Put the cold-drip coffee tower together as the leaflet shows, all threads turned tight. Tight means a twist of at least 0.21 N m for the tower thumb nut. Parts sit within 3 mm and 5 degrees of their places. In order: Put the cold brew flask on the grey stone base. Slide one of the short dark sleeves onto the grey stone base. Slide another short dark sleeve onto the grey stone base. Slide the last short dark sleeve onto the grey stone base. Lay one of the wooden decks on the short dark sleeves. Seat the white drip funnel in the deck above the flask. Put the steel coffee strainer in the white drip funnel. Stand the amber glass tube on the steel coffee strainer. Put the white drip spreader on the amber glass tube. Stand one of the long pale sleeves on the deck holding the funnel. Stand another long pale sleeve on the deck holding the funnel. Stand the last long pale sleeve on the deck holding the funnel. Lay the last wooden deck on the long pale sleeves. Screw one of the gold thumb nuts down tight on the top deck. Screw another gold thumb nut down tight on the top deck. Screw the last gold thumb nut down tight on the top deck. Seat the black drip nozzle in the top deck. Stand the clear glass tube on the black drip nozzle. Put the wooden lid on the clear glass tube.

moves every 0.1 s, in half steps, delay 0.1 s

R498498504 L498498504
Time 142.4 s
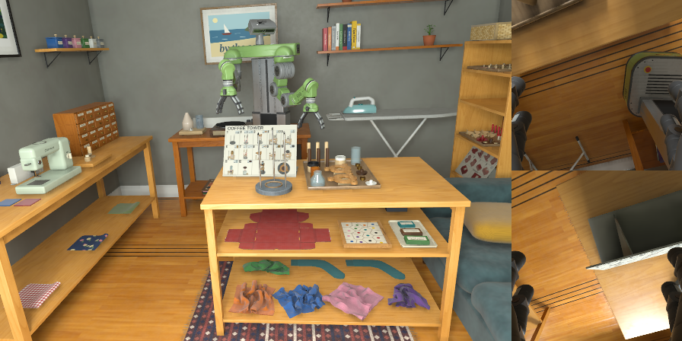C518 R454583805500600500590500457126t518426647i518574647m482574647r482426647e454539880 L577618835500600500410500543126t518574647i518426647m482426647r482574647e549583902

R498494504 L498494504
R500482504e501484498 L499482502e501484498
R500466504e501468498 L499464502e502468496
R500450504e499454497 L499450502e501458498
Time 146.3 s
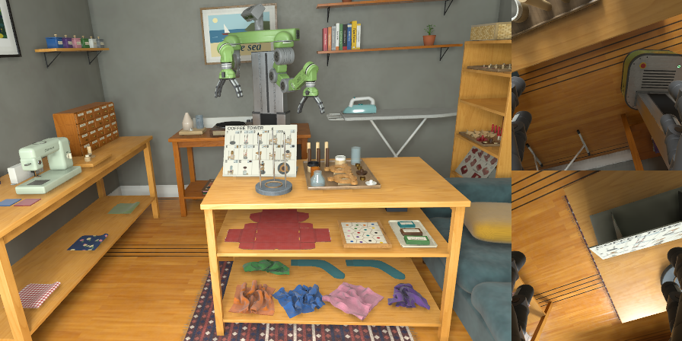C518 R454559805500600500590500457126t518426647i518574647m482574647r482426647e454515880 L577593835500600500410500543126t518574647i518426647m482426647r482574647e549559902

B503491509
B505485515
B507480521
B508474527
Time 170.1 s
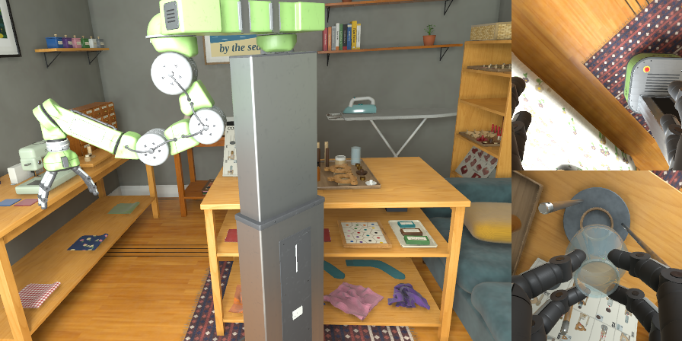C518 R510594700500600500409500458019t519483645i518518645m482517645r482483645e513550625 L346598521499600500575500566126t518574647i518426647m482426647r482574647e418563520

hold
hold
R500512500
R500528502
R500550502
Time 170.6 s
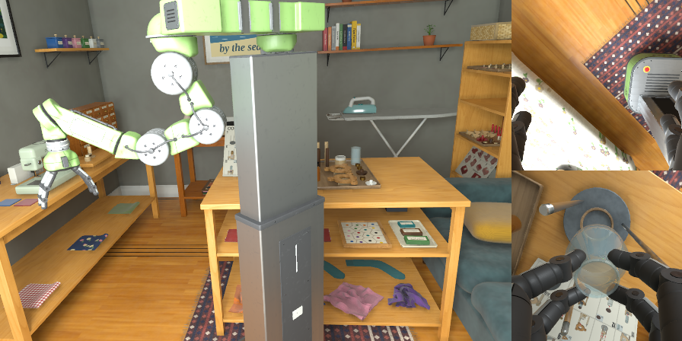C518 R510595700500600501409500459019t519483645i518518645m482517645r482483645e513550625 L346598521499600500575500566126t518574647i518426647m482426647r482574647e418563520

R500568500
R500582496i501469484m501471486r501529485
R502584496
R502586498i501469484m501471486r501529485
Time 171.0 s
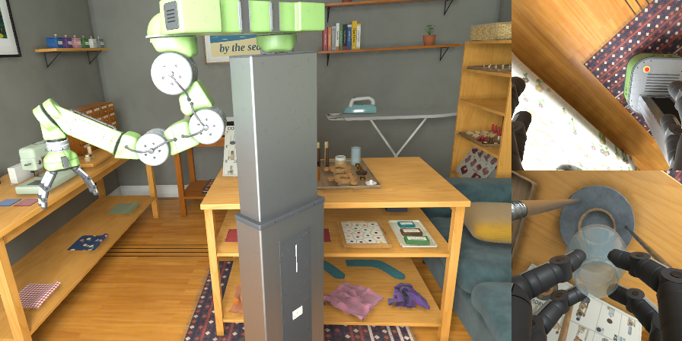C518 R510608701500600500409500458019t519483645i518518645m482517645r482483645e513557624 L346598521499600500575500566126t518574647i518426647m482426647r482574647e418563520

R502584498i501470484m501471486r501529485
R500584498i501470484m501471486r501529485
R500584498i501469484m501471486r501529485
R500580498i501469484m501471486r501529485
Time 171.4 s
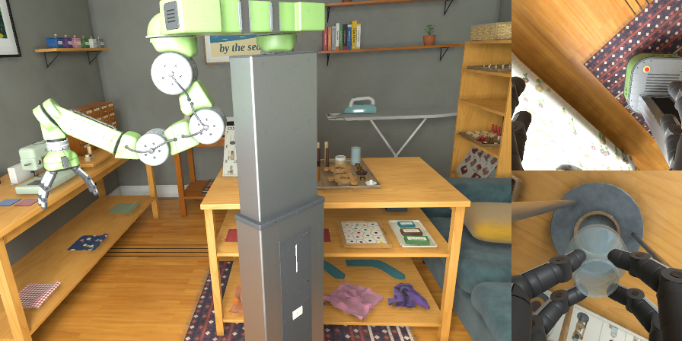C518 R510625701500600500409500458019t519483645i518518645m482517645r482483645e513565624 L346598521499600500575500566126t518574647i518426647m482426647r482574647e418563520

R502570498i501469484m501471486r501529485
R502556498i501469484m501472486r501529485
R502542498i501469484m501472486r501529485
R500532498i501469484m502472486r502529485
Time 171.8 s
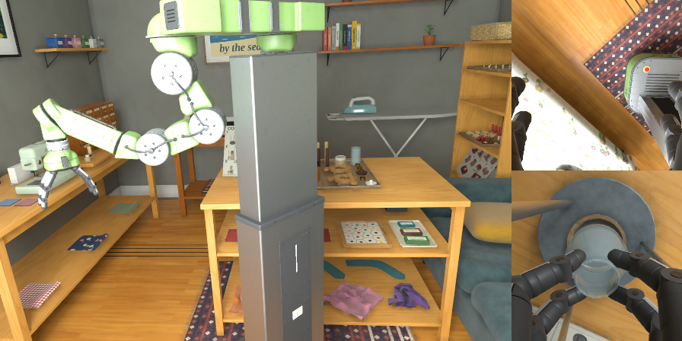C518 R510640701500600500409500458019t519483645i518518645m482517645r482483645e513571624 L346598521499600500575500566126t518574647i518426647m482426647r482574647e418563520

R500526496i502469484m502471486r502529485
R500516498i502469484m502472486r502529485
Ri502469484m502472486r502529485
Ri502469484m502472486r502529485
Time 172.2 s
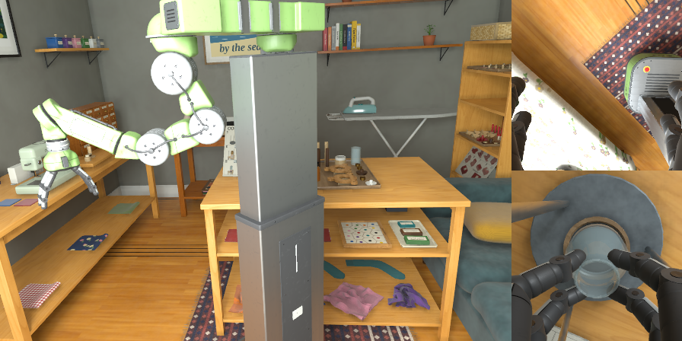C518 R510645701500600500409500458019t519483645i518518645m482517645r482483645e513572624 L346598521499600500575500566126t518574647i518426647m482426647r482574647e418563520

Ri502469484m502472486r502529485
Rt499516493i501476489m501478490r501523490
Rt500506498i500491497m500492497r500508497
R502504498t500499500i500501500m500501500r500499500
Rt500499500i500501500m500501500r500499500
Rt500498500i500501500m500501500r500499500
Rt500498500i500501500m500501500r500498500
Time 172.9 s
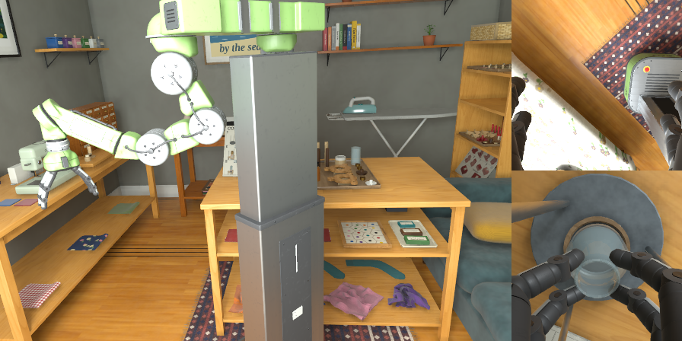C518 R510645701500600501409500458024t519481646i518520646m482520645r482481645e513572624 L346598521499600500575500566126t518574647i518426647m482426647r482574647e418563520

R502502498t500494500i500505500m500505500r500494500
R502484498t499490501i500510501m500510501r500490501
R500462498t499491501i500510501m500512501r500490501
R500438498i500506501m500507501r500494501
R500424498i500501500m500502500
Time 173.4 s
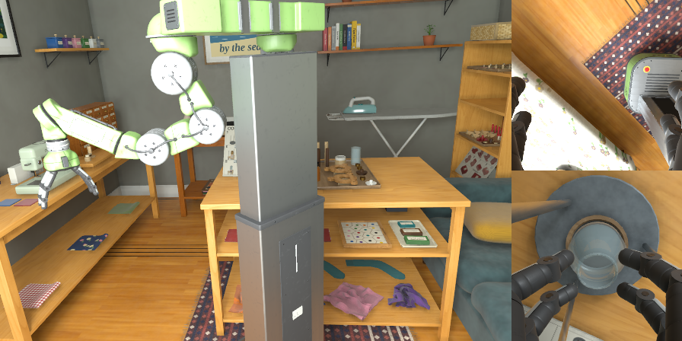C518 R510640700500600501409500458042t519471647i518529646m482529646r482471646e513571623 L346598521499600500575500566126t518574647i518426647m482426647r482574647e418563520

R502414500m500499500e500460506 Le498498500
R500412500
R500412500
R500414498
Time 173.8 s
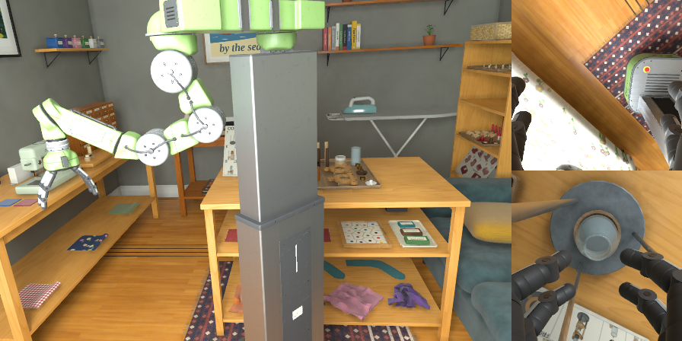C518 R510622701500600501409500458044t519470647i518529646m482530646r482470646e513565623 L346598521499600500575500566126t518574647i518426647m482426647r482574647e418563520

R502412498498500502500
R506412500496496500500
R522412512490474496500
R542414525484448490500
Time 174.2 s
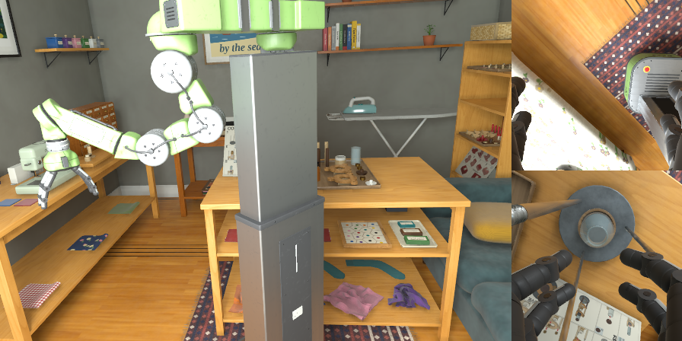C518 R511604701500600500410500456043t519470647i518529646m482529646r482470647e513557624 L346598521499600500575500566126t518574647i518426647m482426647r482574647e418563520

R565430531480432486500
R579450531480426482500e511436558
R588470527482424478500e511470546
R588484523486424476500e510494528
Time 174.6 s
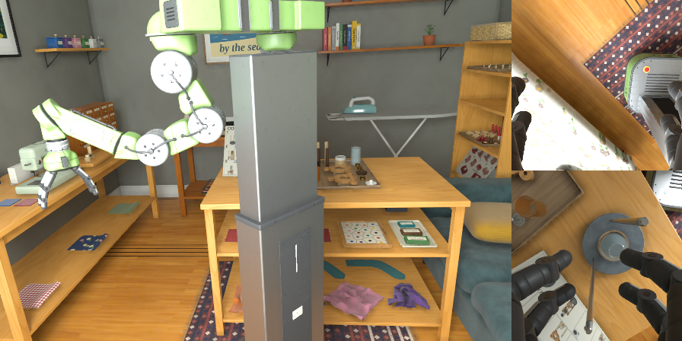C518 R525591707513599490441500420043t519470647i518529646m482529646r482470647e515542636 L346598521499600500575500566126t518574647i518426647m482426647r482574647e418563520

R588496517490424474500e508506506
R586504513494422474500e508518488
R584512509498422472500
R584518507502424472500
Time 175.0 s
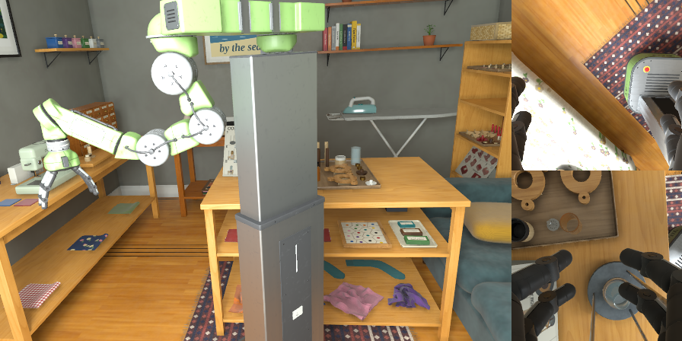C518 R543590711534594496491499400043t519470647i518529646m482529646r482470647e517542638 L346598521499600500575500566126t518574647i518426647m482426647r482574647e418564520

R584526503506424472500
R586534501508424472500
R588542497512424474500
R588548493516424476500
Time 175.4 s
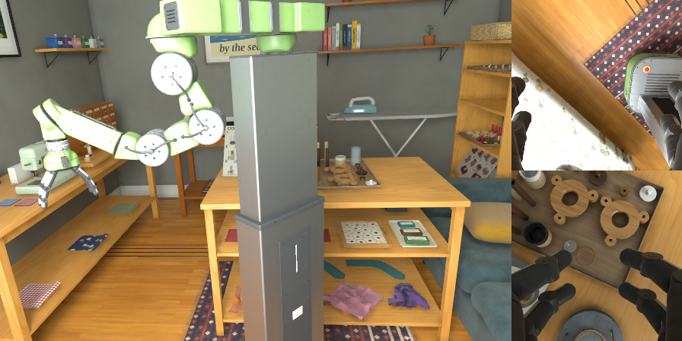C518 R561595713547586521543499410043t519470647i518529646m482529646r482470647e519553626 L346598521499600500575500566126t518574647i518426647m482426647r482574647e418564520

R580556489518428480500
R568562487518436484500
R548558489516450488500
R528552492514466492500
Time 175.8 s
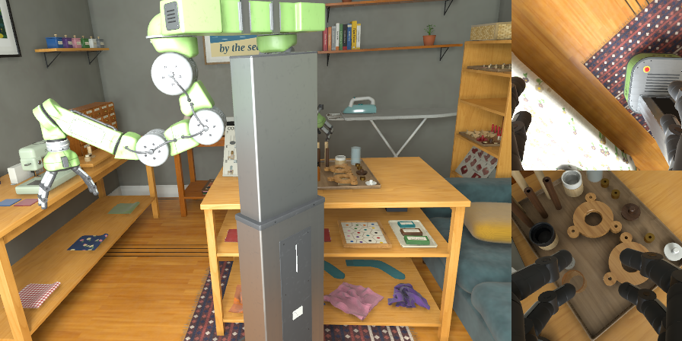C518 R576606712539577550580499439043t519470647i518529646m482529646r482470647e523564611 L346598521499600500575500566126t518574647i518426647m482426647r482574647e418564520

R512532496510482496500
R504514496
R500502498502498500500
hold
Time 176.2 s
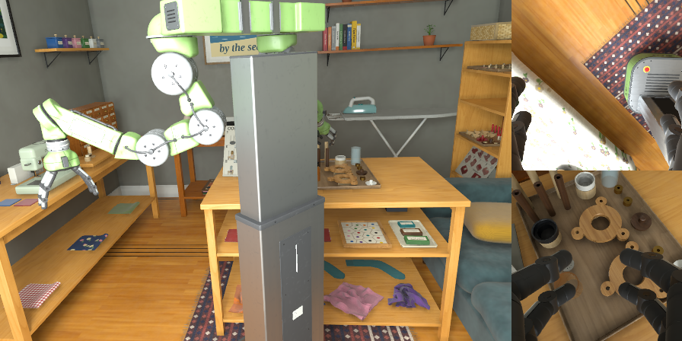C518 R578611712535573558586500449043t519470647i518529646m482529646r482470647e524568606 L346598521499600500575500566126t518574647i518426647m482426647r482574647e418564520

R500500498
hold
B497497503
B492492507
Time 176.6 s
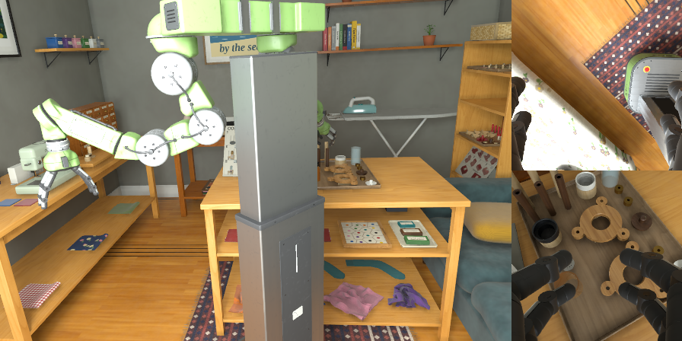C518 R578611712535573559586500449043t519470647i518529646m482529646r482470647e524568606 L346598521499600500575500566126t518574647i518426647m482426647r482574647e418564520

B486486512
B480480517
B474474523
B469469528
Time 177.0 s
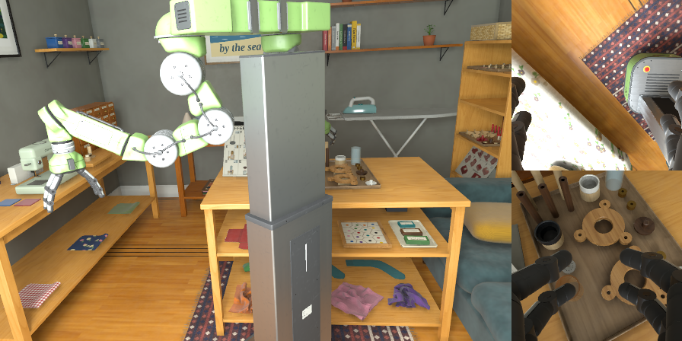C518 R579611715533573560588499453043t519470647i518529646m482529646r482470647e528568606 L355599515500600500573500569126t518574647i518426647m482426647r482574647e426564518

B464464532
B460460535
B457455539
B454452542
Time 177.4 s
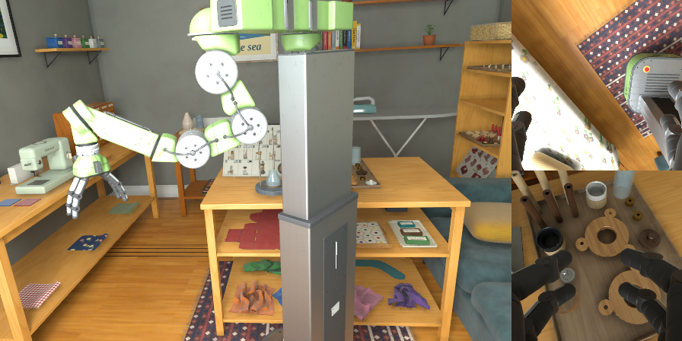C518 R584611721527573563592500461043t519470647i518529646m482529646r482470647e542568608 L380598501500600500566500575126t518574647i518426647m482426647r482574647e448564511

B452449544
B450448545
B448446547
B447445548
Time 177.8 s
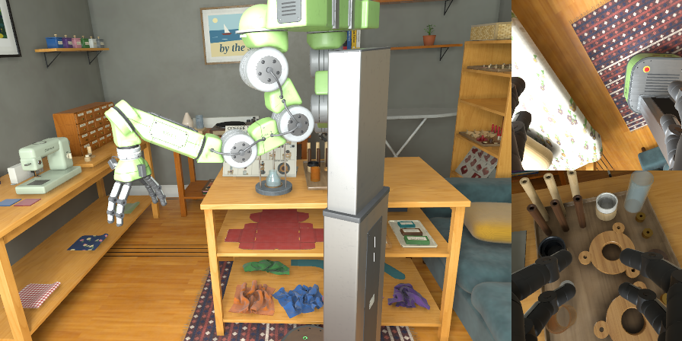C518 R589611731519573566596500473043t519470647i518529646m482529646r482470647e561568614 L414598487500600500556500583126t518574647i518426647m482426647r482574647e480564505

B448445548
B449447546
B450448545
B452450543
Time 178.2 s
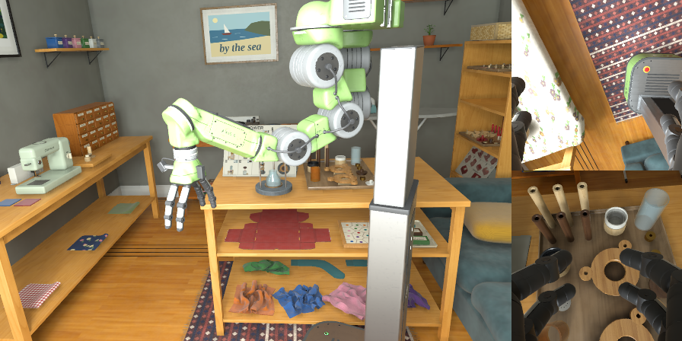C518 R594611742509573567599500486043t519470647i518529646m482529646r482470647e581568622 L453598477499600500544500590126t518574647i518426647m482426647r482574647e515564504

B455453541
L498504499 B459457537
B462461534
B467466530
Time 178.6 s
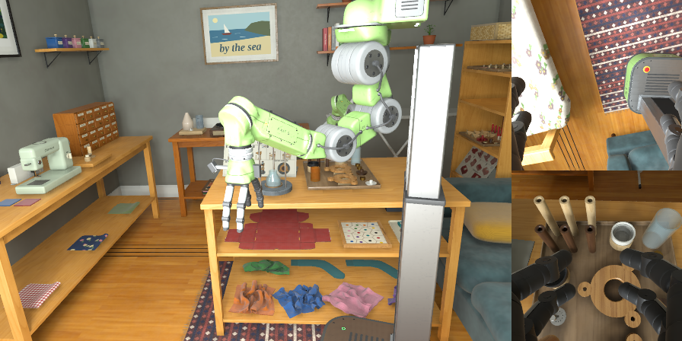C518 R596611752502573568600500498043t519470647i518529646m482529646r482470647e598568631 L486598472499600500534500594126t518574647i518426647m482426647r482574647e546564506

B472472526
B477477520
B482483515
B488489510
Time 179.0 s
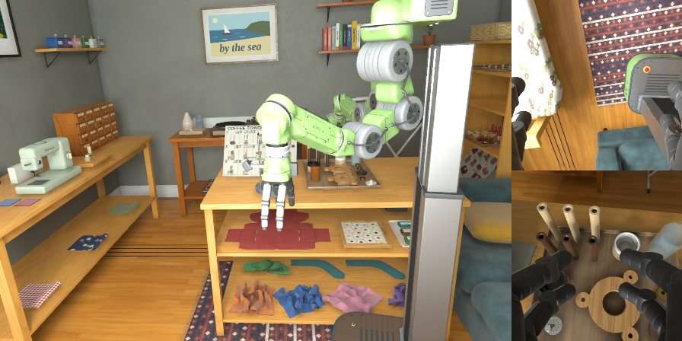C518 R597611758497573568600500505043t519470647i518529646m482529646r482470647e608568638 L506598471499600500527501596126t518574647i518426647m482426647r482574647e565564509

B495495505
hold
B500499501
B499499501
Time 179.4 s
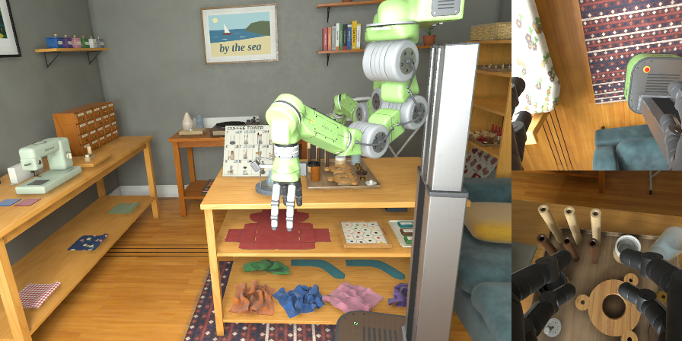C518 R596611759496573568600500506043t519470647i518529646m482529646r482470647e610568640 L510598471499600500526500597126t518574647i518426647m482426647r482574647e570564511

B497498502
B496497502
B496496503
B496496504
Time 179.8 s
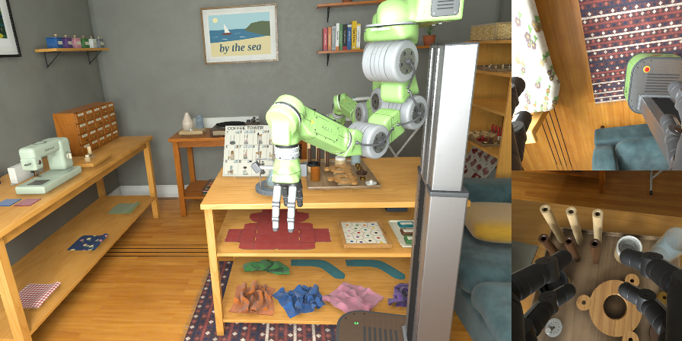C518 R596611759496573568600500506043t519470647i518529646m482529646r482470647e611568641 L511598471500600500526500597126t518574647i518426647m482426647r482574647e572564511

B495495505
B495495505
B494494505
B494494505
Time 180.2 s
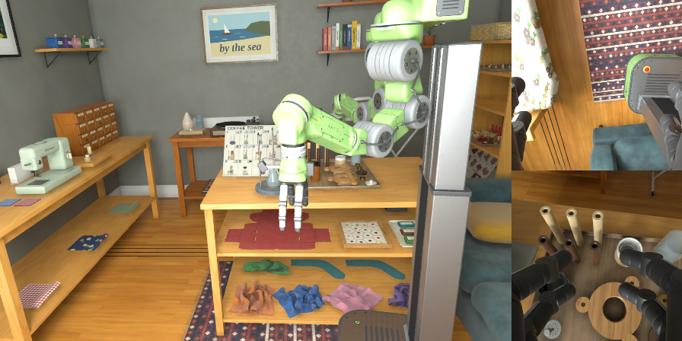C518 R596611761495573568600500508043t519470647i518529646m482529646r482470647e612568642 L515598471500600500524500597126t518574647i518426647m482426647r482574647e574564512

B493493506
B493493506
B492493507
B492493507
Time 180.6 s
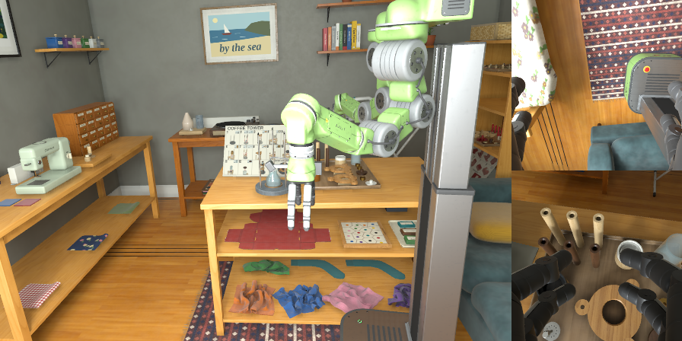C518 R596611762494573568600500509043t519470647i518529646m482529646r482470647e614568644 L520598471499600500523500597126t518574647i518426647m482426647r482574647e579564513

B492492507
B492492507
B492492507
B492492507
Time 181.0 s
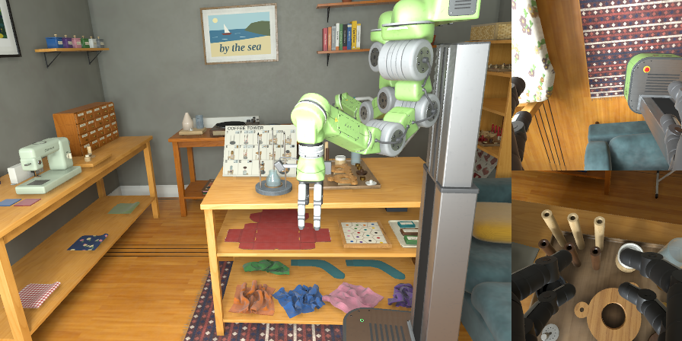C518 R596611764492573568599500512043t519470647i518529646m482529646r482470647e617568646 L526598471500600500521500598126t518574647i518426647m482426647r482574647e584564514

B492492507
B492492507
B492492507
B492493507
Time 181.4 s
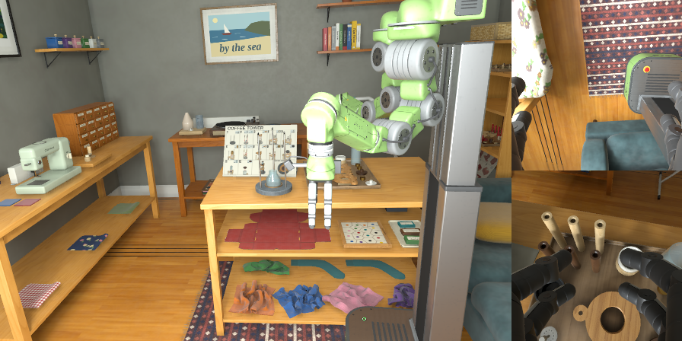C518 R597611766491573567599500513043t519470647i518529646m482529646r482470647e619568648 L532598472499600500519500598126t518574647i518426647m482426647r482574647e589564516

B493493507
B494493507
B495493506
B495494506
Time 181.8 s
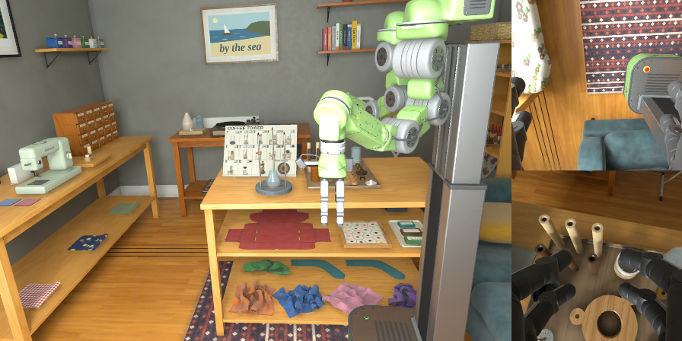C518 R598611768489573567599500515043t519470647i518529646m482529646r482470647e622568650 L539597473499600500517501599126t518574647i518426647m482426647r482574647e593564517

B495495505
B496496505
B496496503
B496496503
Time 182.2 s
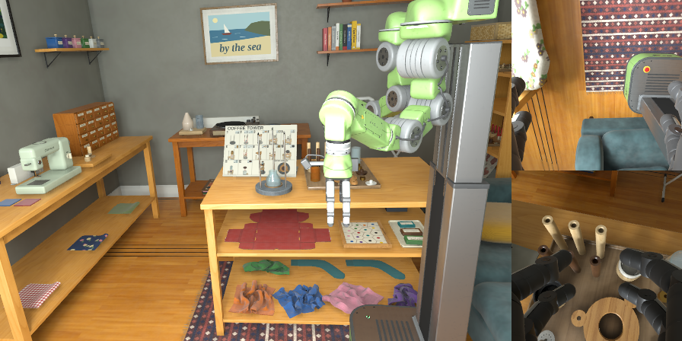C518 R597611768489573567599500517043t519470647i518529646m482529646r482470647e623568651 L543598473499600500515500599126t518574647i518426647m482426647r482574647e596564517

B497497502
B498498501
B499498500
hold
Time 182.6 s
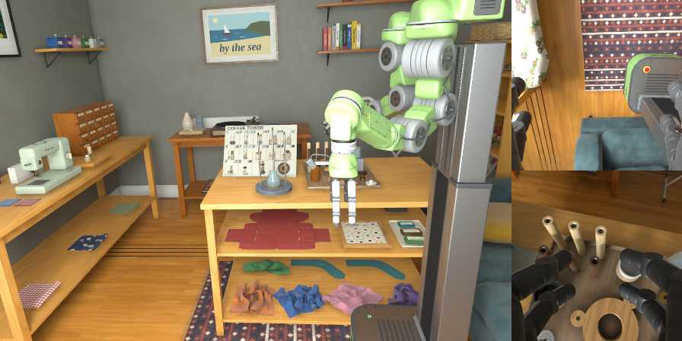C518 R597611769488573567598500518043t519470647i518529646m482529646r482470647e623568652 L545598473499600500515500599126t518574647i518426647m482426647r482574647e597564518

hold
hold
hold
hold
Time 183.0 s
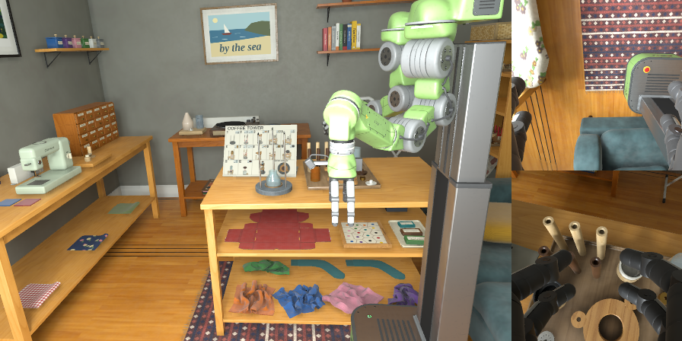C518 R597611769488573567598500518043t519470647i518529646m482529646r482470647e623568653 L545598473499600500515500599126t518574647i518426647m482426647r482574647e597564518

L497504497
hold
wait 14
R497512497e504510501 L496514496e513506509
R497526497e504524501 L496530496e513522509
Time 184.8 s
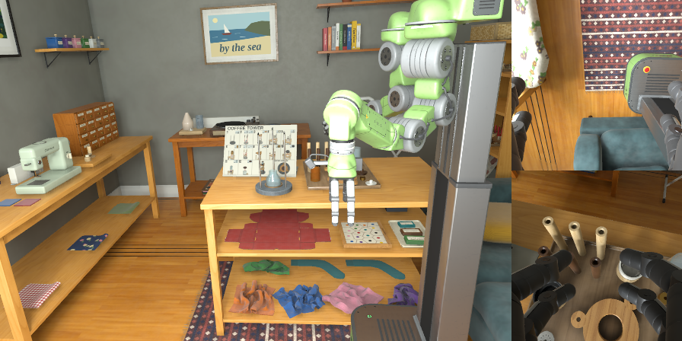C518 R597611769488573567598500518043t519470647i518529646m482529646r482470647e623568652 L545598473499600500515500599126t518574647i518426647m482426647r482574647e597564518

R497544497e504540501 L497546497e515536510
R496552499e504546501 L496556499e516546512
R496560499e504550501 L496564499e515552510
R496554499e504548501 L496560496e515550510
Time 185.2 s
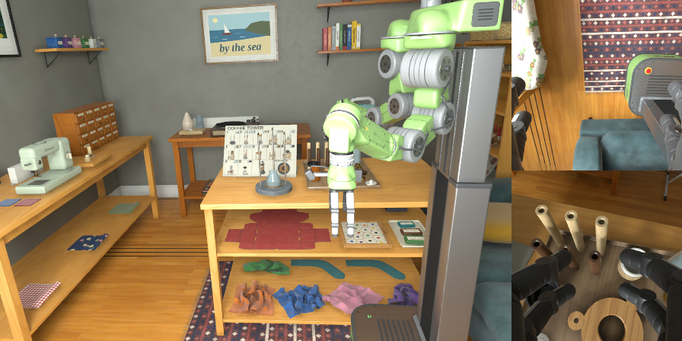C518 R597620769488573567598500518043t519470647i518529646m482529646r482470647e623575652 L545607473499600500515500599126t518574647i518426647m482426647r482574647e598571518

R497550497e504548501 L497554497e513544509
R499548499e504546501 L497550497e513542509
R499548499e504546501 L497550497e513542509
R499546499e504544501 L497550497e513542509
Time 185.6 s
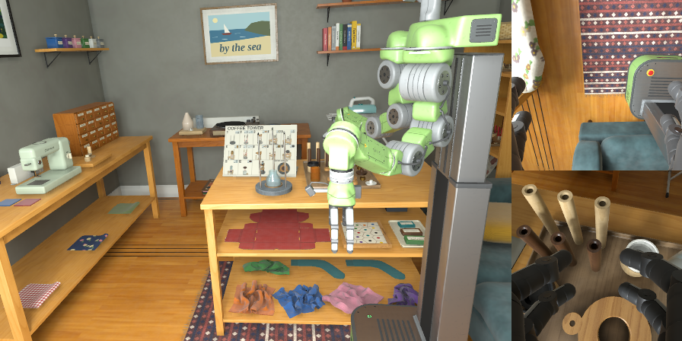C518 R597631769488573567598500518043t519470647i518529646m482529646r482470647e623585652 L545617473499600500515500599126t518574647i518426647m482426647r482574647e598582518

R497546497e504544501 L497550497e513540509
R497536497e504540501 L497542497e513534509
R496522499e503530503 L496526496e512520508
hold
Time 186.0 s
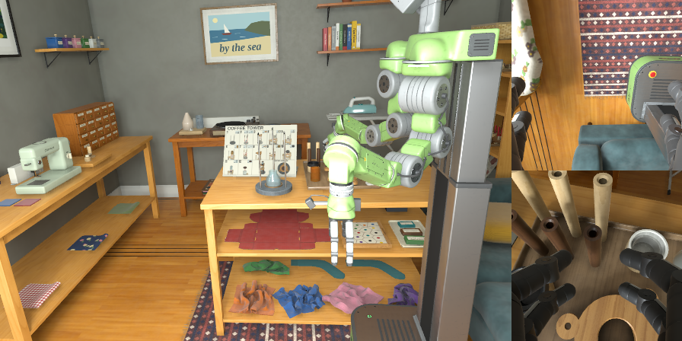C518 R597639769488573567598500518043t519470647i518529646m482529646r482470647e623594652 L545625473499600500515500599126t518574647i518426647m482426647r482574647e598590518

L497506497
hold
hold
hold
R494512510t500505500i500496500m500496500r500505500
